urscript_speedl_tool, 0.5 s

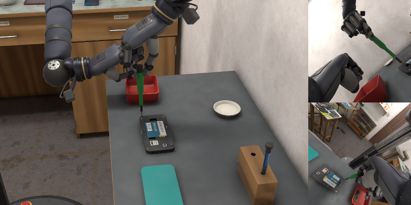R -34 465 825, 0 100 5, -97 1 -25, 1, tips 16 37 124, 15 61 125, 7 45 63, -10 43 56, -22 42 51. L -36 528 937, 85 49 20, -51 86 5, 0, tips 21 -44 81, 17 -48 124, 6 -44 74, -10 -40 66, -23 -38 60. Base. Camera 1489, 0 56 83, 100 1 0

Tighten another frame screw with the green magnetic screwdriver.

speedl(in_tool([0.001, 0.002, 0.002, 0.00, 0.00, 0.00]), a=5) # right
rq_move(255) # right
set_thumb([0.000, 0.000, 0.000]) # right
set_index([0.000, 0.000, 0.000]) # right
set_middle([0.000, 0.000, 0.000]) # right
set_ring([0.000, 0.000, 0.000]) # right
set_little([0.000, 0.000, 0.000]) # right
speedl(in_tool([0.000, 0.000, 0.000, 0.00, 0.00, 0.00]), a=5) # left
rq_move(255) # left
set_thumb([0.000, 0.000, 0.000]) # left
set_index([0.000, 0.000, 0.000]) # left
set_middle([0.000, 0.000, 0.000]) # left
set_ring([0.000, 0.000, 0.000]) # left
set_little([0.000, 0.000, 0.000]) # left
set_base([0.000, 0.000, 0.000])
